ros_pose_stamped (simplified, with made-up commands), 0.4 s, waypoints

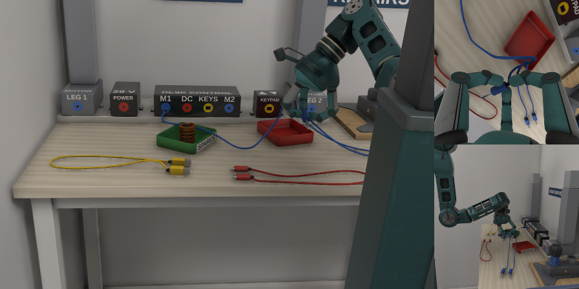R 361 142 873, 29 13 -95, 54 -84 5, 13, tips 0 -15 135, 12 7 135, -14 8 136. Base. Camera -611 282 1189, 92 5 -38, 7 -100 4
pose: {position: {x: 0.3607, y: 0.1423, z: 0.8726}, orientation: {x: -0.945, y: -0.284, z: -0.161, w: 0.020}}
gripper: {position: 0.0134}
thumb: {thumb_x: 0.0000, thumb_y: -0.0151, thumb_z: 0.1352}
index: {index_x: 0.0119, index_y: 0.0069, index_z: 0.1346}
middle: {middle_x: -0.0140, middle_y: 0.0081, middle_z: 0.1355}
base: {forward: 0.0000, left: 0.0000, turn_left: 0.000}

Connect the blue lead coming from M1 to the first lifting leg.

pose: {position: {x: 0.3610, y: 0.1552, z: 0.8869}, orientation: {x: -0.790, y: -0.531, z: -0.304, w: -0.042}}
gripper: {position: 0.0000}
thumb: {thumb_x: 0.0000, thumb_y: -0.0089, thumb_z: 0.1315}
index: {index_x: 0.0047, index_y: 0.0028, index_z: 0.1295}
middle: {middle_x: -0.0045, middle_y: 0.0029, middle_z: 0.1295}
base: {forward: 0.0001, left: 0.0000, turn_left: 0.000}
